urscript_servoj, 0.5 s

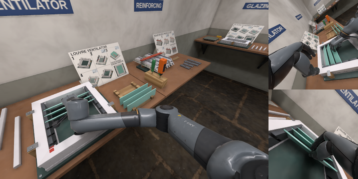R joints 62 10 -71 89 8 -61 68, 566 242 59, 34 19 -92, 78 50 39, 0, tips 17 37 124, 24 54 124, 6 54 124, -14 43 57. L joints 53 109 -35 89 139 -72 -41, 526 454 297, 12 -10 -99, -71 69 -16, 42, tips 17 -17 123, 26 -76 124, 6 -76 125, -13 -40 67. Torso joints 552. Base. Camera 134 -18 499, 76 -16 -63, -21 -98 0
servoj([1.0898, 0.1790, -1.2459, 1.5499, 0.1396, -1.0692, 1.1787]) # right
rq_move(254) # right
set_thumb([0.017, 0.037, 0.124]) # right
set_index([0.024, 0.054, 0.124]) # right
set_middle([0.006, 0.054, 0.124]) # right
set_ring([-0.014, 0.043, 0.057]) # right
servoj([0.9190, 1.9098, -0.6031, 1.5473, 2.4191, -1.2581, -0.7199]) # left
rq_move(143) # left
set_thumb([0.017, -0.017, 0.123]) # left
set_index([0.026, -0.076, 0.124]) # left
set_middle([0.006, -0.076, 0.125]) # left
set_ring([-0.013, -0.040, 0.067]) # left
set_torso([0.552])
set_base([0.000, 0.000, 0.0000])

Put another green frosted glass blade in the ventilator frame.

servoj([1.0832, 0.1994, -1.2358, 1.5951, 0.1301, -1.0857, 1.1747]) # right
rq_move(233) # right
set_thumb([0.017, 0.032, 0.124]) # right
set_index([0.024, 0.059, 0.124]) # right
set_middle([0.006, 0.059, 0.124]) # right
servoj([0.9186, 1.9111, -0.6032, 1.5487, 2.4199, -1.2572, -0.7199]) # left
rq_move(142) # left
set_middle([0.006, -0.076, 0.124]) # left
set_base([0.000, 0.000, 0.0002])
